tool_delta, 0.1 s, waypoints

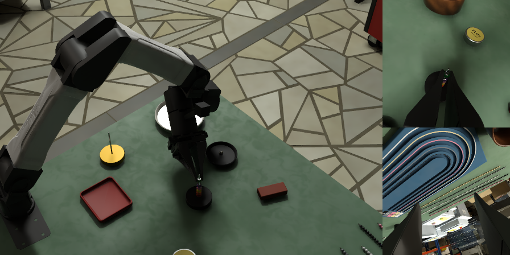R 183 768 253, 48 81 34, -32 -20 93, 75. L 15 828 658, 20 53 -82, -97 -2 -25, 9. Camera 898, 0 72 69, 100 0 0

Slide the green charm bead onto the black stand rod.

R500500500500500500500 L497500502500500500495
